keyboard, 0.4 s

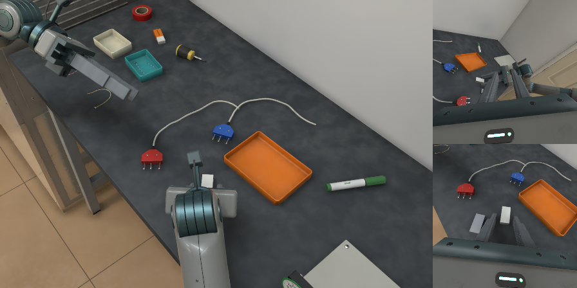R -22 810 551, 3 73 68, 100 1 -6, 46. L -167 580 615, 83 30 -48, -13 -73 -67, 36. Camera 829, 0 77 64, 100 0 0

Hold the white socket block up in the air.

R> x46
